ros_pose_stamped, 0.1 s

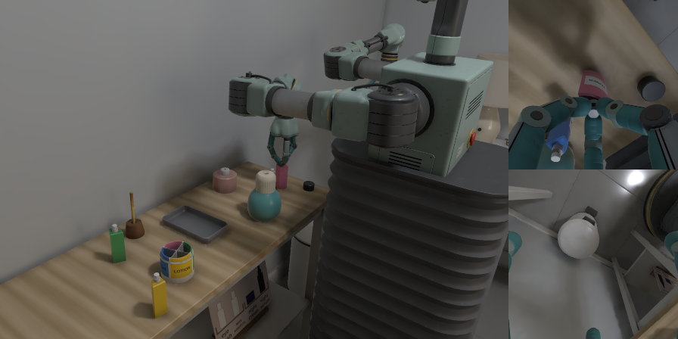R 326 -561 229, 0 0 -100, 0 100 0, 142, tips 0 -82 147, 71 41 147, -71 41 147. L 461 -88 101, 0 0 -100, -26 -97 0, 6, tips 0 12 145, 9 -5 146, -9 -5 145. Base. Camera -203 1010 657, 52 -74 -42, -81 -59 4
right_pose: {position: {x: 0.3259, y: -0.5608, z: 0.2286}, orientation: {x: 0.000, y: -1.000, z: -0.001, w: 0.001}}
right_gripper: {position: 0.1421}
right_thumb: {thumb_x: 0.0000, thumb_y: -0.0818, thumb_z: 0.1467}
right_index: {index_x: 0.0707, index_y: 0.0408, index_z: 0.1467}
right_middle: {middle_x: -0.0707, middle_y: 0.0408, middle_z: 0.1467}
left_pose: {position: {x: 0.4613, y: -0.0879, z: 0.1013}, orientation: {x: -0.991, y: 0.130, z: 0.001, w: 0.001}}
left_gripper: {position: 0.0060}
left_thumb: {thumb_x: 0.0000, thumb_y: 0.0117, thumb_z: 0.1454}
left_index: {index_x: 0.0095, index_y: -0.0053, index_z: 0.1456}
left_middle: {middle_x: -0.0091, middle_y: -0.0051, middle_z: 0.1453}
base: {forward: 0.0000, left: 0.0000, turn_left: 0.000}

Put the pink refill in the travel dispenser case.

right_pose: {position: {x: 0.3259, y: -0.5608, z: 0.2286}, orientation: {x: 0.000, y: -1.000, z: -0.001, w: 0.000}}
left_pose: {position: {x: 0.4613, y: -0.0880, z: 0.1015}, orientation: {x: -0.991, y: 0.131, z: 0.001, w: 0.001}}
left_gripper: {position: 0.0000}
left_thumb: {thumb_x: 0.0000, thumb_y: -0.0013, thumb_z: 0.1382}
left_index: {index_x: -0.0084, index_y: 0.0049, index_z: 0.1334}
left_middle: {middle_x: 0.0086, middle_y: 0.0051, middle_z: 0.1333}
base: {forward: 0.0000, left: 0.0001, turn_left: 0.000}
